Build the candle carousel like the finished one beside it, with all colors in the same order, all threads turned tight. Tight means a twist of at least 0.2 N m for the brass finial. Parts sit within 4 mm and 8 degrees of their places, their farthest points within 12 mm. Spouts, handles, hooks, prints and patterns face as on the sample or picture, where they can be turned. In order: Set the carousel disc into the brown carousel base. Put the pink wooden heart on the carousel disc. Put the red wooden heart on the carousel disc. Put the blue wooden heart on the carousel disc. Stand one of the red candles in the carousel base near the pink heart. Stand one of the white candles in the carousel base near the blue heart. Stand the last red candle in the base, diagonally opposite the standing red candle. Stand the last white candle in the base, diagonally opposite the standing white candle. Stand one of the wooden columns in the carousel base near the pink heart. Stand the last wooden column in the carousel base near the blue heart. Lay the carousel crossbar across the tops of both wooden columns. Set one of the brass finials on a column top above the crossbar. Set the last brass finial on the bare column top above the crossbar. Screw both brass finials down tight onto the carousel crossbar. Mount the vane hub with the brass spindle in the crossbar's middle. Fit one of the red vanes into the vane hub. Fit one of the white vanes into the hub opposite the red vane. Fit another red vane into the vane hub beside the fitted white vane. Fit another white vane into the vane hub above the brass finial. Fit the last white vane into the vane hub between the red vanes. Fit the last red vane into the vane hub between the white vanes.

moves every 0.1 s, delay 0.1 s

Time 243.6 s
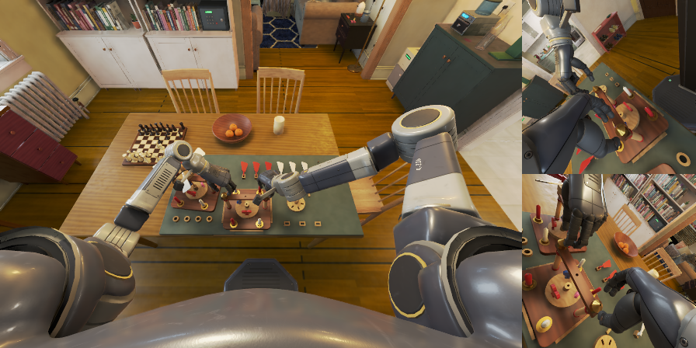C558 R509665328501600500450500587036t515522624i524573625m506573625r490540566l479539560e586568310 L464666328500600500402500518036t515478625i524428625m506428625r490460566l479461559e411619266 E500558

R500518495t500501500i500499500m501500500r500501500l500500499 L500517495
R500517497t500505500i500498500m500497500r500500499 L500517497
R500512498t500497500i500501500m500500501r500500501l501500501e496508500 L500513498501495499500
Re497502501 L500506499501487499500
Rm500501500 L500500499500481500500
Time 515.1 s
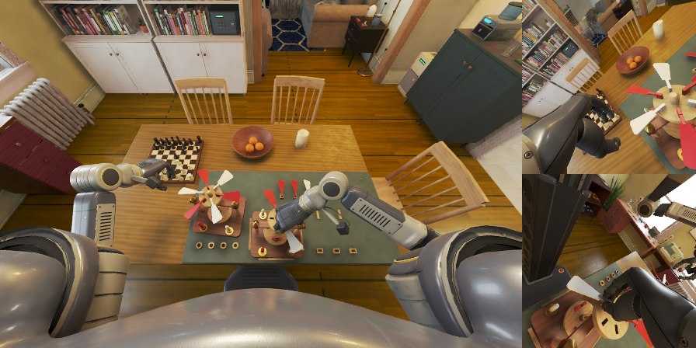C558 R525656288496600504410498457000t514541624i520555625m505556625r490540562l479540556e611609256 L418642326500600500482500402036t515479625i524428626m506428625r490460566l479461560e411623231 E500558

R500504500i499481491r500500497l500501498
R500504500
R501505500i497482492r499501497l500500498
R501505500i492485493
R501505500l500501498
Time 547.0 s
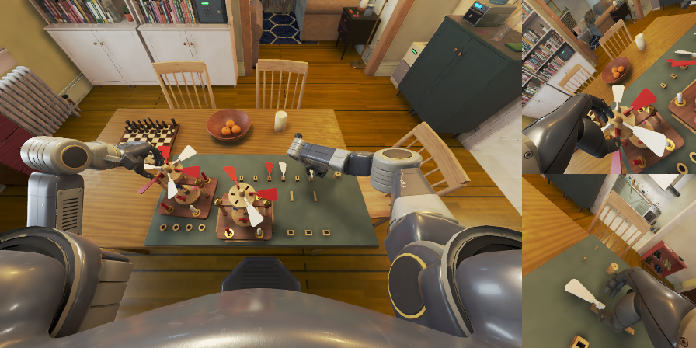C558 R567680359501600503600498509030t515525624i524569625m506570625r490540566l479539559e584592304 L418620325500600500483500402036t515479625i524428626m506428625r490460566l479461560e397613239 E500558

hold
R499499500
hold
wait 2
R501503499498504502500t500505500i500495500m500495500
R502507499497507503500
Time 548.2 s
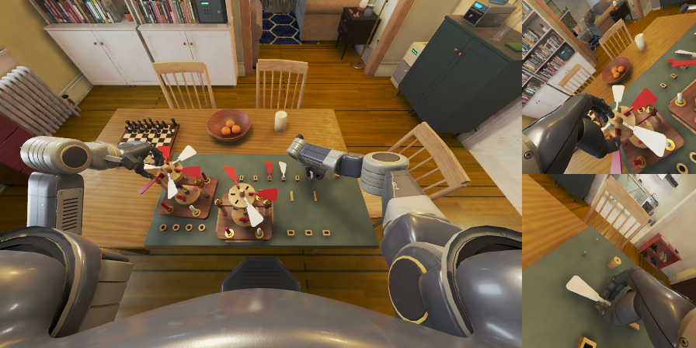C558 R567686359499600499600501501014t515532624i524561625m506561625r490540566l479539559e579595304 L418620325500600500483500402036t515479625i524428626m506428625r490460566l479461560e398613238 E500558

Rt500504500i500495500m500495500
Rt500504500i500494500m500495500
Rt499504500m500495500
Rt500502499i499497499m500499499
Rt501509497i499495498m500497498r500500498l500500499
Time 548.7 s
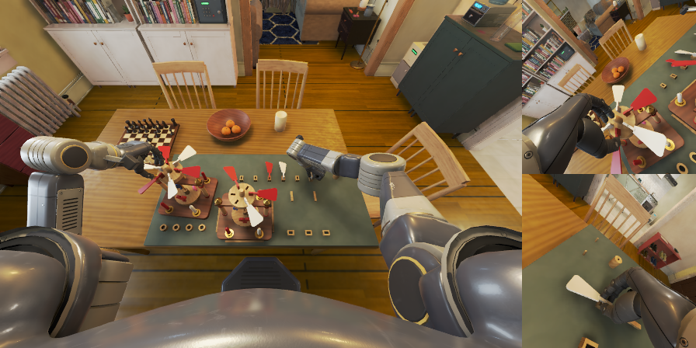C558 R567687359499600499600501500004t515536625i524555626m506555626r490540566l479539559e578596304 L418620325500600500483500402036t515479625i524428626m506428625r490460566l479461560e397613239 E500558

Rt502515494i498493496m500494496r500500497l500500497
R500499499t502517493i498491496m499493496r500500497
Rt502517494m499492496r500500497l501501497
Rt501516494r500500497
R500497499i498490496r500500497l501501498
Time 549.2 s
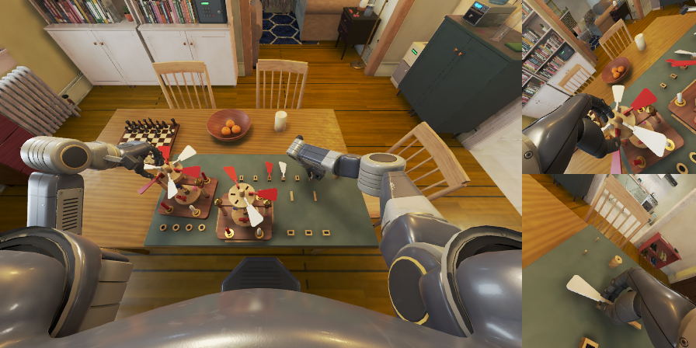C558 R567687359499600499600501500001t515538624i524554625m506555625r490540563l479539556e578596304 L418620325500600500483500402036t515479625i524428626m506428625r490460566l479461560e397613238 E500558

R500494499r500500497l500500498
R500490499
R500487499r500501497l500500498
R500486499e506490503
R501485499
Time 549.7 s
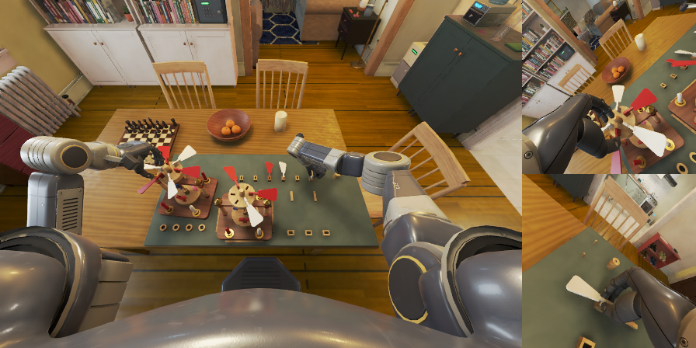C558 R567683359499600499600501500001t515538624i524554625m506555625r490540558l479540553e580594304 L418620325500600500483500402036t515479625i524428626m506428625r490460566l479461560e397613238 E500558

R501490499t502516494r499501499l500501499
hold
hold
Rr500501499l500501499
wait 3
R501500498
hold
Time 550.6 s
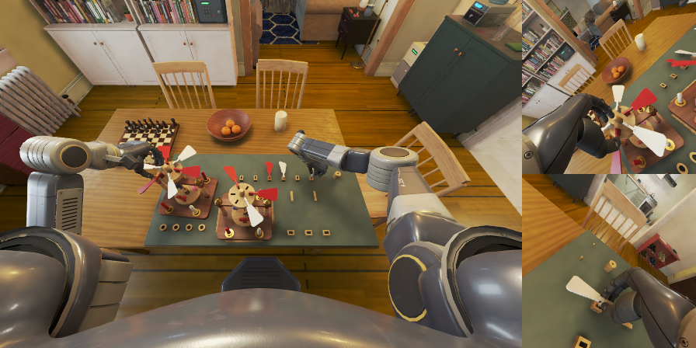C558 R567679359499600499600501500001t515538624i524554625m506555625r490542556l478542551e582591305 L418619325500600500483500402036t515479625i524428626m506428625r490460566l479461560e397613239 E500558

hold
hold
R501489499500494502500
R501478499501489503500
R501467499501486503500
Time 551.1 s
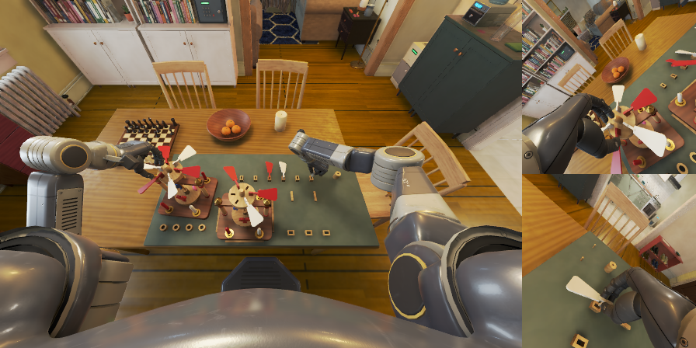C558 R567676359497600499600503506001t515538624i524554625m506555625r490542556l478542551e584591304 L418619325500600500483500402036t515479625i524428626m506428625r490460566l479461560e398613238 E500558

R498459497500485503500e526475496
R491454494500484503500e524471496
R482455489501484504500e519475496
R471463484501485504500e511481498
R463472480500485503500e502487502
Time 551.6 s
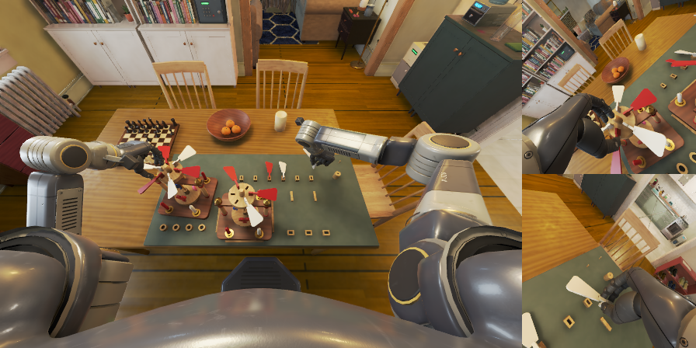C558 R561654356491600499593508534001t515538624i524554625m506555625r490542556l478542551e598578302 L418619325500600500483500402036t515479625i524428626m506428625r490460566l479461560e397613239 E500558

R459478477500484503500e497492504
R458481476500484504500t503516494i497490496r500501500e495494505
R457483476500484504500e491496507
R457483476500484503500e488495509
R457483476500485503500e486495510
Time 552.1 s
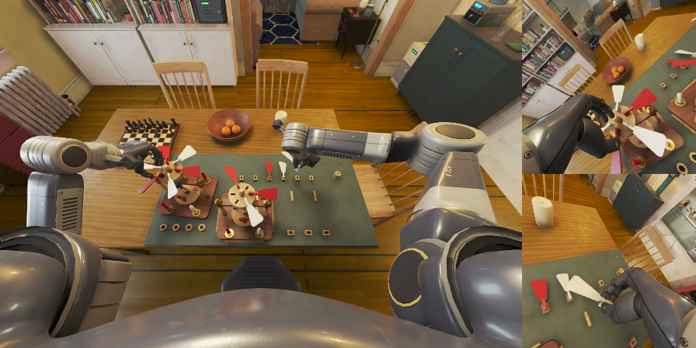C558 R538643344486599496578514561001t516538624i524554625m506554625r490543556l478542551e596573304 L418619325500600500483500402036t515479625i524428626m506428625r490460566l479461560e397613239 E500558

R457483476500485504500e484496510
R457483476500484504500e480495511
R457482476501484504500e479495511
R458482476501485504500e477495511
R458482476500485504500
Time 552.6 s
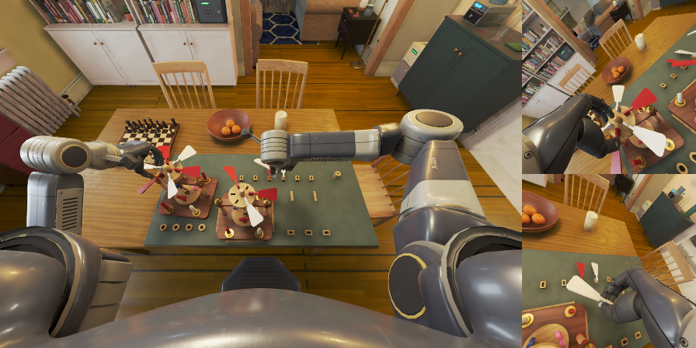C558 R514633331482598492556517581001t516538624i524554625m506554625r490543556l478542551e586570310 L418619325500600500483500402036t515479625i524428626m506428625r490460566l479461560e397613239 E500558

R457483476500484504500
R457483476500484504500e472494509
R459484477500484504500
R461486478501484504500
R466492481501484504500
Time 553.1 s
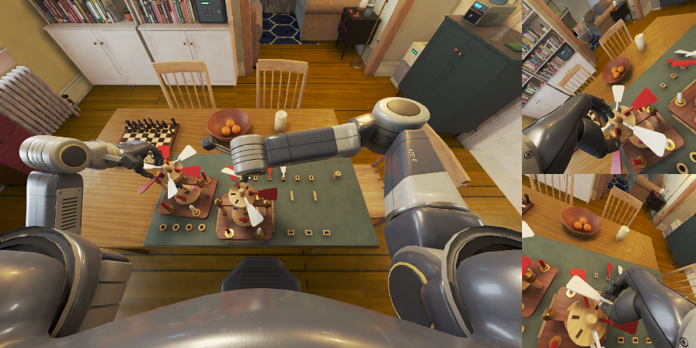C558 R490624318479597486528520594001t516538624i524554625m506554625r490543556l478542551e571567315 L418619325500600500483500402036t515479625i524428626m506428625r490460566l479461560e397613239 E500558

R473498484500485503500
R484506490500487503500e495502500
R494511495500489503500
R500511498500493502500
R501510499
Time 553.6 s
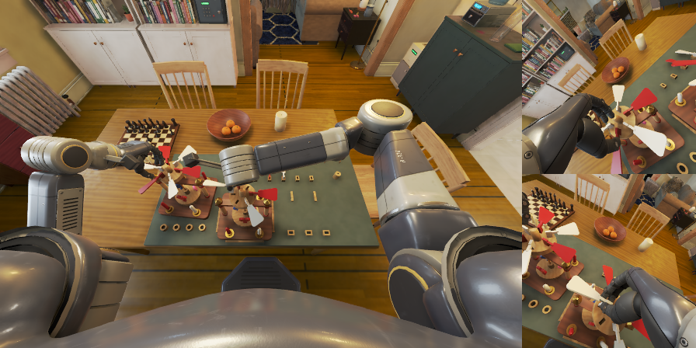C558 R480627313478596481504520598001t516538624i524554625m506554625r490543556l478542551e565569316 L418620325500600500483500402036t515479625i524428626m506428625r490460566l479461560e398613239 E500558

hold
hold
R501500499
hold
hold
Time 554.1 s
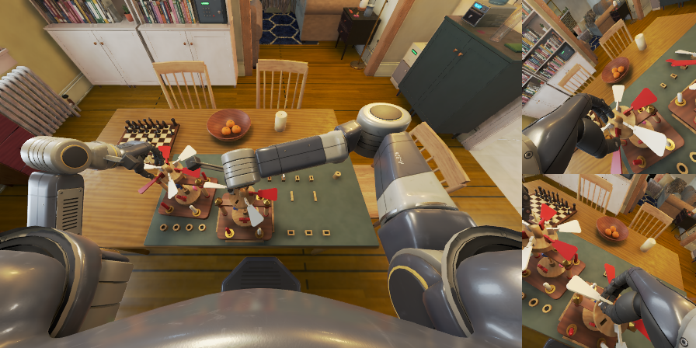C558 R479629313478596481503520598001t516538624i524554625m506554625r490543556l478542551e566570316 L418620325500600500483500402036t515479625i524428626m506428625r490460566l479461560e398613239 E500558

hold
R502499499
hold
hold
R501499499
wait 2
R501503500500499500500t503518493i497488495m500491495
R501506500500498500500t503519492m500490495
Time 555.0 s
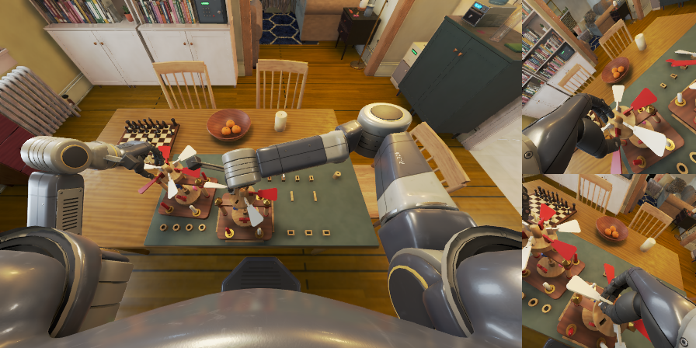C558 R480629313478596481503520598001t516538624i524554625m506554625r490543556l478542551e566570316 L418620325500600500483500402036t515479625i524428626m506428625r490460566l479461560e398613239 E500558

R501505500
R501503499
R502501499
R502500500
R503499500501502500500
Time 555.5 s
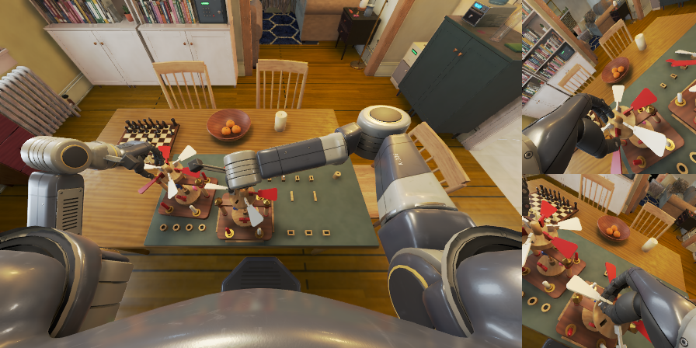C558 R480631313478596481501520598001t516538624i524554625m507554625r490543556l478542551e567572315 L418620325500600500483500402036t515479625i524428626m506428625r490460566l479461560e398613239 E500558

R503499499502504500500
R503500498503504500500
R502500498503503500500
R501500498503502499500
R501500498504502498500
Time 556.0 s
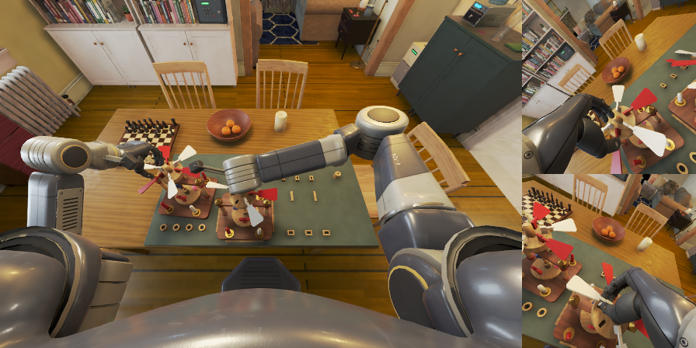C558 R481631313477596485506516598001t516538624i524554625m507554625r490543556l478542551e566572315 L418620325500600500483500402036t515479625i524428626m506428625r490460566l479461560e398613239 E500558

R501499499
hold
hold
hold
R501499497502497501500e501497500
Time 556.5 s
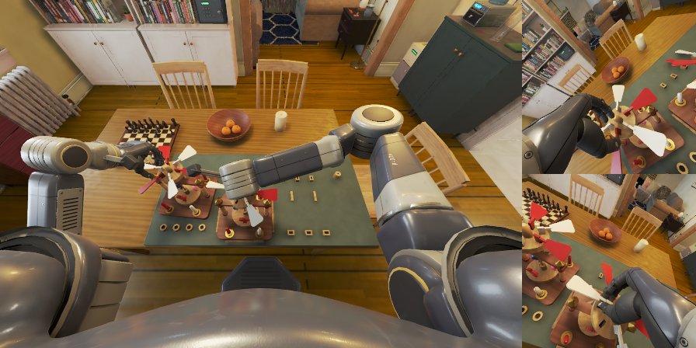C558 R481631313479597489508513599001t516538624i524554625m507554625r490543556l478542551e563572316 L418620325500600500483500402036t515479625i524428626m506428625r490460566l479461560e398613239 E500558

R500499496504495502500
R500499497504497502500
R500500497502498502500
R500501498501499501500
hold
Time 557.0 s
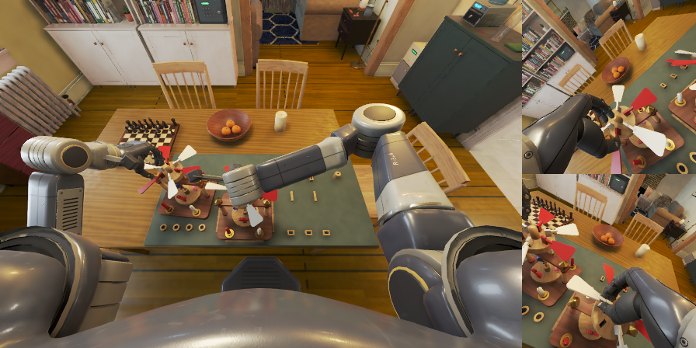C558 R480631313477597493503508600001t516538624i524554625m507554625r490543556l478542551e564571316 L418620325500600500483500402036t515479625i524428626m506428625r490460566l479461560e398613239 E500558

R502501499501501500500
hold
R502500499501502500500
R503500499501504500500
R503500499501504500500
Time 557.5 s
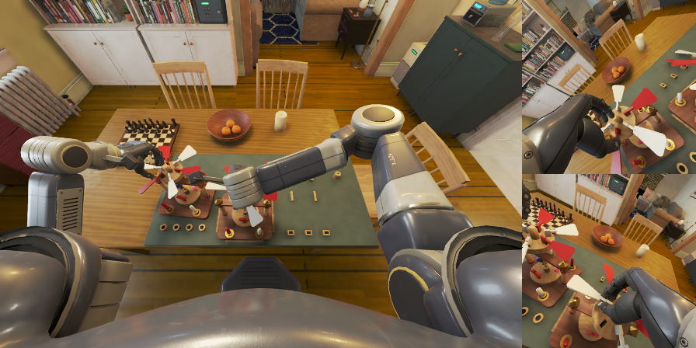C558 R480631313477597494505507600001t516538624i524554625m508554625r490543556l478542551e564572316 L418620325500600500483500402036t515479625i524428626m506428625r490460566l479461560e398613239 E500558

R502500499501503499500
hold
hold
R502499498503499500500
R502499497506498500500e498495502
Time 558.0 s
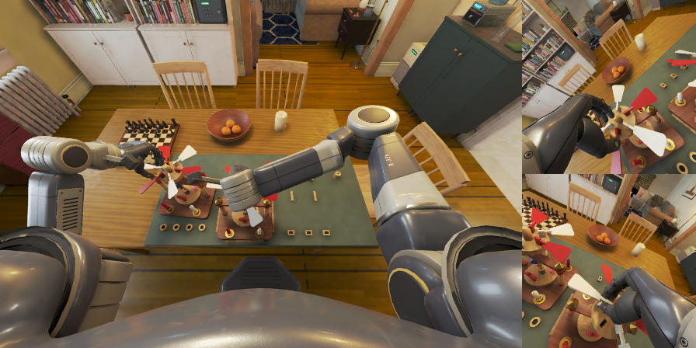C558 R481632313477597496509506599001t516538624i524554625m508554625r490543556l478542551e562572316 L418620325500600500483500402036t515479625i524428626m506428625r490460566l479461560e398613239 E500558

R501499496506497500500
R501499496505497500500
R502499497503499499500
R502500498502500498500
R501500499501500497500
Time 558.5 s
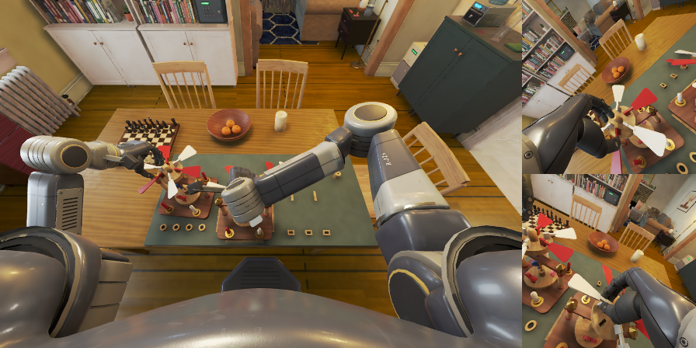C558 R481631312478597504505497600001t516538624i524554625m508554625r490543556l478542551e560571316 L418619325500600500483500402036t515479625i524428626m506428625r490460566l479461560e398613239 E500558

hold
R502500499500500499500t502519493i498489496m498489495
R502500499500500499500
hold
hold
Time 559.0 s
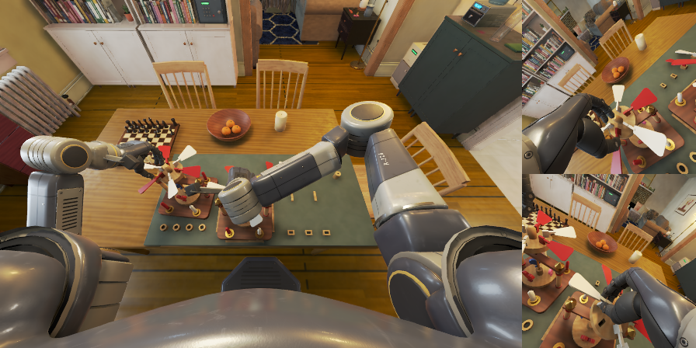C558 R481631312481598505505496600001t516538624i524554626m507554625r490543556l478542551e559570316 L418619325500600500483500402036t515479625i524428626m506428625r490460566l479461560e398613239 E500558

R500500499500500497500
R499500499500501494500
R498499499500501493500
R498499499500500492500
R498500499500500492500
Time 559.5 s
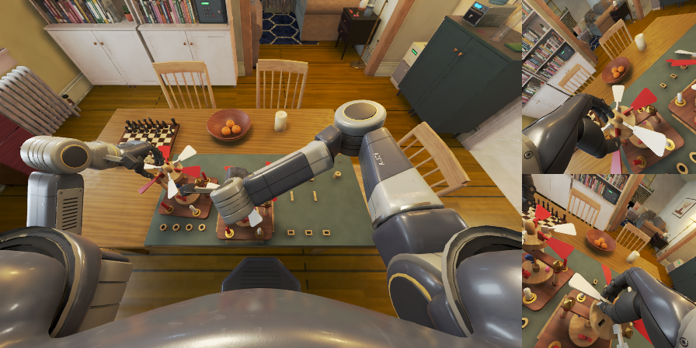C558 R480631312488599505506496600001t516538624i525553626m507554625r490543556l478542551e554570316 L418619325500600500483500402036t515479625i524428626m506428625r490460566l479461560e398613239 E500558

R498500499500500492500e483495499
R499500499500500492500
R498501499500500492500
R498501499500499492500
R498501499500499493500
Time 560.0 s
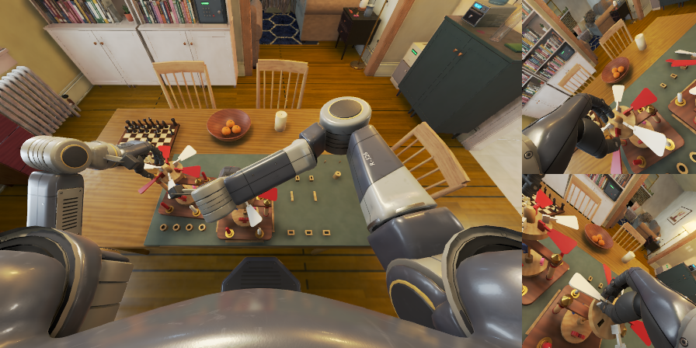C558 R479632312503600505505495600001t516538624i525553626m507554625r490543556l478542551e546568316 L418619325500600500483500402036t515479625i524428626m506428625r490460566l479461560e398613239 E500558

R498502499500500494500
R498503499500500495500
R499503499500500496500
R500503499500500497500
hold
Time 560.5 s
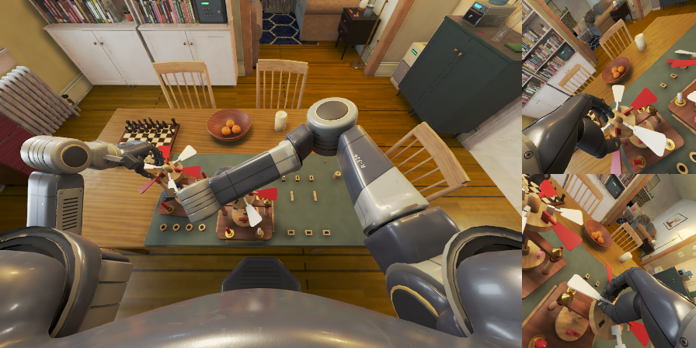C558 R478632312514599504504495600001t516538624i525553626m507553625r490543556l478542551e539567315 L418619325500600500483500402036t515479625i524428626m506428625r490460566l479461560e398613239 E500558

hold
R501501499500500500500
hold
Rt502524490i497488495m498488493
R502501499501500501500t504531485i495484493m498485491e502497501
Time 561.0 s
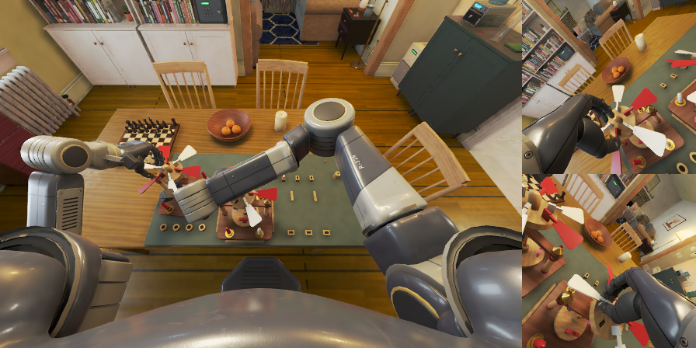C558 R478633312516599504504495600000t516538624i525554626m507553625r490543556l478542551e538568315 L418619325500600500483500402036t515479625i524428626m506428625r490460566l479461560e398613239 E500558

R502501499501500502500t504532484
R503501499501500503500t504532484i496482492m499484491
R503502499501500503500i498479490m500485491
R503502499500500502500i499478490
R502503498t502531484i497480490m498484490
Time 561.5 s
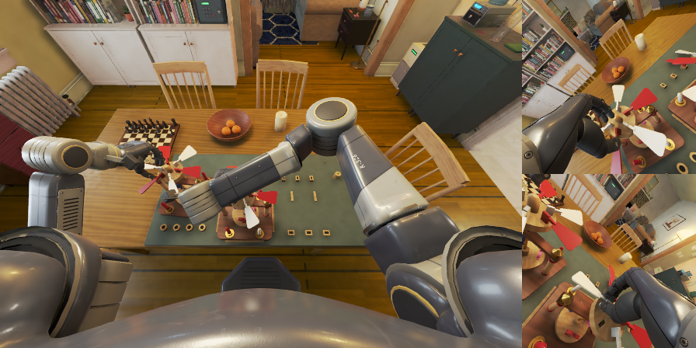C558 R478633312512599506504494600000t517539624i522555626m507553625r490543556l478542551e540567315 L418620325500600500483500402036t515479625i524428626m506428625r490460566l479461560e398613239 E500558

R501503498500500501500i495482491
hold
R501502499500500501500i494483493m499485491
R502502499i493485493
Ri495483492
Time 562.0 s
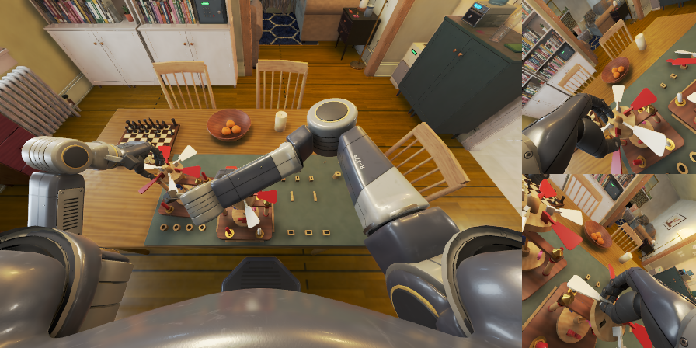C558 R478634312511599506504494600000t516539624i525554626m505553625r490543556l478542551e540568315 L418620325500600500483500402036t515479625i524428626m506428625r490460566l479461560e398613239 E500558

Ri498479490
hold
R502501498500498501500
R501502498501496501500i495481492m500485492
R501503498501495501500
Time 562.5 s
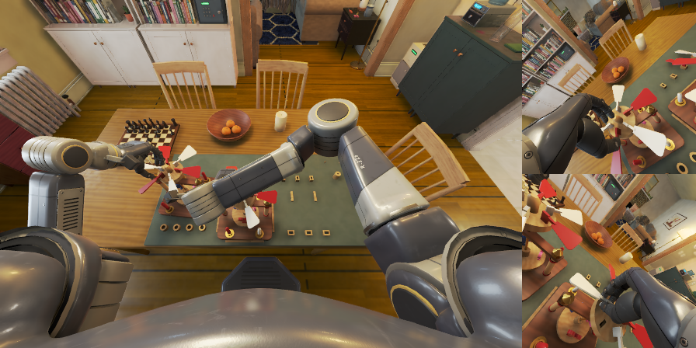C558 R478634312510599506503494600000t516539624i525554626m505553625r490543556l478542551e541568315 L418620325500600500483500402036t515479625i524428626m506428625r490460566l479461560e398613239 E500558

R501504498500496501500
R501505498500497500500t501531485i494483492m496483490
R501505498
R502505499500499500500
R502505499i495482491m497484490
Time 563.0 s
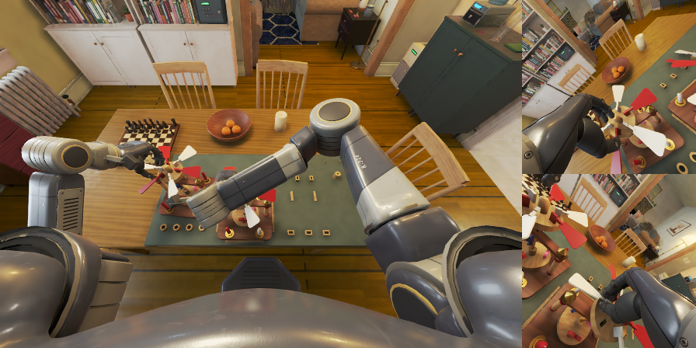C558 R478635312510599508497493600000t517539624i524554626m508553625r490543556l478542551e542568315 L418620325500600500483500402036t515479625i524428626m506428625r490460566l479461560e398613239 E500558

R502505498
R502506498
hold
Ri496481491m499485491
hold
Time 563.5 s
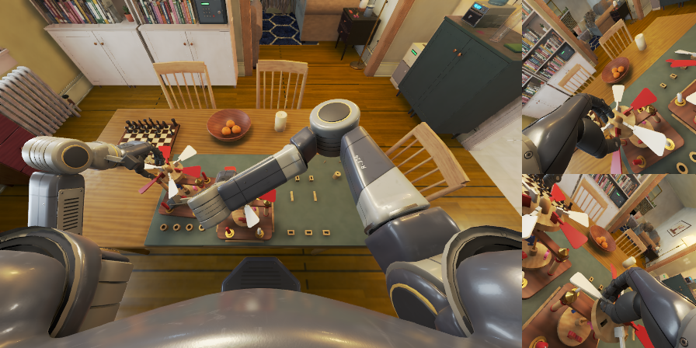C558 R478636312509599508496492600000t517539624i523554626m506553624r490543556l478542551e542569316 L418620326500600500483500402036t515479625i524428626m506428625r490460566l479461560e398613239 E500558

hold
Rt501531485i495482492m501487493
hold
R502506498
Ri497479490
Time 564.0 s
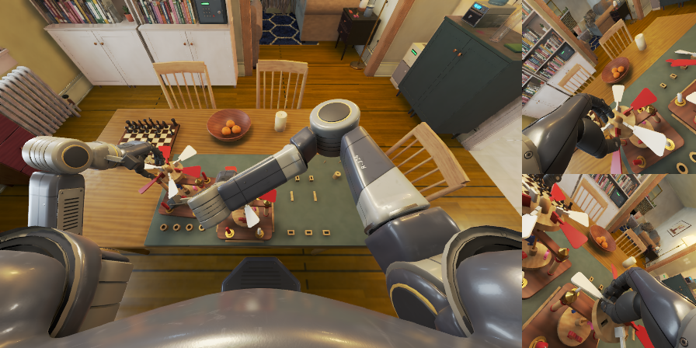C558 R478636312509599508497492600000t515540624i521555626m503553625r490543556l478542551e542569315 L418620326500600500483500402036t515479625i524428626m506428625r490460566l479461560e398613239 E500558

hold
R503504499500500501500
R502499499500499502500t500530485i494482492m501485492
R502496499500497504500
R502496498500494506500i496480490e514495503
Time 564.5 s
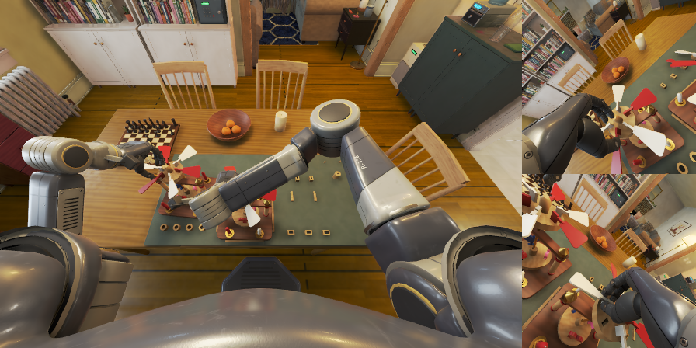C558 R478636312508599508496492600000t516540624i523554626m505554625r490543556l478542551e543569315 L418620325500600500483500402036t515479625i524428626m506428625r490460566l479461560e398613239 E500558

R503496497500494505500t503531485i500479489m497484491e514494503
R502497498500497503500
Ri497483491m497484490
R500499500t504532484i495486493m499485491
hold
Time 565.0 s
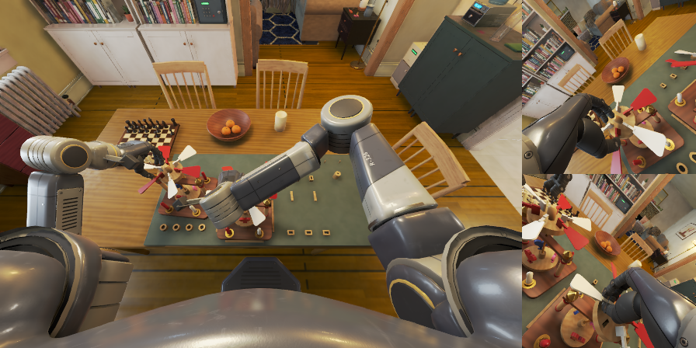C558 R478635311501600508490493599000t513538624i524552625m505553625r490543556l478542551e547567316 L418619325500600500483500402036t515479625i524428626m506428625r490460566l479461560e397613239 E500558

Rt504526488i498485493m499488493
Rt501510496i501493497m498494497
Rt500499500i502500500m499500500
Rt500498500i501502500m500502500
Rt500498500i501503500m499503500
